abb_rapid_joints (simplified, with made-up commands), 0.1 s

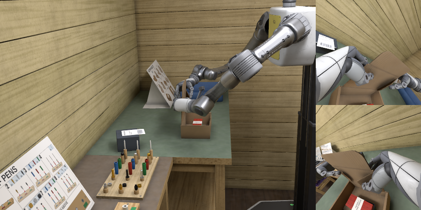R joints 19 42 -45 113 33 -32 80, 587 -77 175, -2 82 -57, 100 0 -4, 35, tips 14 21 134, 26 73 135, 5 71 135, -11 70 130. L joints 56 54 -95 105 100 26 48, 606 62 189, -6 -97 -24, -100 6 -1, 2, tips 16 -35 133, 24 -52 135, 9 -54 135, -11 -57 130. Torso joints 915. Base. Camera 648 1961 720, 4 -96 -27, -100 -3 -5
T_ROB_R: MoveAbsJ [19.0,41.8,-45.1,112.8,32.8,-32.0,79.8], v10, fine, tool0;
T_ROB_R: g_MoveTo 35.2;
T_ROB_R: Set_thumb [13.7,20.7,133.8];
T_ROB_R: Set_index [25.6,72.9,135.3];
T_ROB_R: Set_middle [5.4,71.3,134.7];
T_ROB_R: Set_ring [-11.0,69.7,130.3];
T_ROB_L: MoveAbsJ [55.9,53.8,-94.5,105.2,100.4,26.3,48.2], v10, fine, tool0;
T_ROB_L: g_MoveTo 2.3;
T_ROB_L: Set_thumb [16.1,-34.5,132.6];
T_ROB_L: Set_index [23.6,-52.4,134.8];
T_ROB_L: Set_middle [8.8,-53.8,134.5];
T_ROB_L: Set_ring [-10.9,-56.8,129.6];
Set_torso [914.6];
Set_base [0.0,0.0,0.0];

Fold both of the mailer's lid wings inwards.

T_ROB_R: MoveAbsJ [19.1,41.8,-45.1,112.7,32.9,-32.0,79.8], v10, fine, tool0;
T_ROB_R: g_MoveTo 59.2;
T_ROB_R: Set_thumb [11.7,6.7,132.9];
T_ROB_R: Set_index [25.1,84.4,135.3];
T_ROB_R: Set_middle [6.4,84.7,134.9];
T_ROB_R: Set_ring [-11.0,83.3,131.4];
T_ROB_L: MoveAbsJ [55.8,53.6,-94.6,105.2,100.6,26.3,48.0], v20, fine, tool0;
T_ROB_L: g_MoveTo 0.0;
T_ROB_L: Set_thumb [12.1,-59.5,122.7];
T_ROB_L: Set_index [20.1,-33.5,125.2];
T_ROB_L: Set_middle [5.7,-43.1,129.0];
T_ROB_L: Set_ring [-10.9,-55.8,129.1];
Set_base [-0.1,0.0,0.0];
